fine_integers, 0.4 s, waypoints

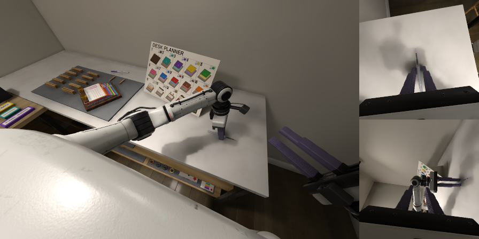R 412 -151 1045, 56 83 0, 0 0 -100, 40. L 517 -29 815, 1 -27 -96, -100 -3 0, 22. Base. Head 24 52. Camera 139 31 1344, 57 25 -78, 41 -91 0
41237,-15119,104474,-15238,4705,-4700,4036,51723,-2916,81493,21019,-20489,2893,2244,0,0,0,4202,9000

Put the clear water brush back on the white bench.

41265,-15110,104477,-15237,4705,-4703,4036,51834,-2898,89281,21017,-20487,2896,2244,1,1,-1,4201,8994
